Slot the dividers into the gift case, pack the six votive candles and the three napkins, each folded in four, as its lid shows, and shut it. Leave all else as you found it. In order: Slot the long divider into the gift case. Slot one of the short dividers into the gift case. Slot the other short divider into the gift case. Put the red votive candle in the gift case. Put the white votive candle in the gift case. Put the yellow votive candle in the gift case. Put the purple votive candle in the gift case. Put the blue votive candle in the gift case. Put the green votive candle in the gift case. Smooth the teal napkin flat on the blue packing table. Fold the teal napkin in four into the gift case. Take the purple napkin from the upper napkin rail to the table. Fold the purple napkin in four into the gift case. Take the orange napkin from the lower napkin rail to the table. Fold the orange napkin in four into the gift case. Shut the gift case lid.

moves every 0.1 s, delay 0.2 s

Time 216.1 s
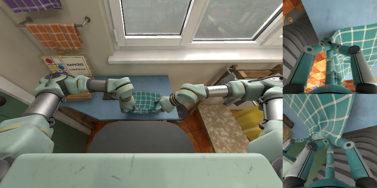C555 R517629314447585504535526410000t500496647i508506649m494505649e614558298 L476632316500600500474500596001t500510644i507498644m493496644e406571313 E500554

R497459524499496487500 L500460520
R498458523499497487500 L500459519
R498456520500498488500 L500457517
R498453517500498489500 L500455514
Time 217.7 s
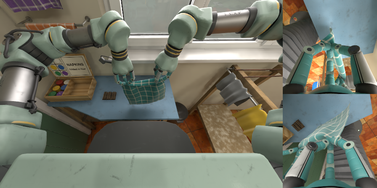C555 R517581330479598500546510412000t500497647i508505649m495505649e595514307 L476585330500600500474500596001t500510644i507498644m493496644e408536317 E500554

hold
hold
hold
hold
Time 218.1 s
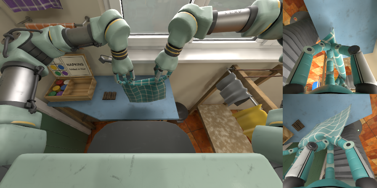C555 R517581330479598500546510412000t500497647i508505649m495505649e595514307 L476585330500600500474500596001t500510644i507498644m493496644e408536317 E500554

hold
hold
hold
hold
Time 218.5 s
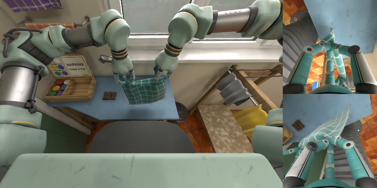C555 R517581330479598500546510412000t500497647i508505649m495505649e595514307 L476585330500600500474500597001t500510644i507498644m493496644e408536317 E500554

hold
hold
hold
hold
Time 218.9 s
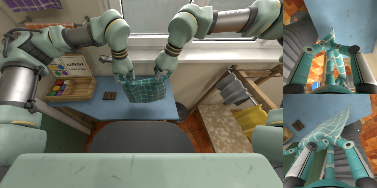C555 R517581330479598500546510412000t500497647i508505649m495505649e595514307 L476585330500600500474500596001t500510644i507498644m493496644e408536317 E500554

R500499498
hold
hold
R500499499 L500499498500499500500
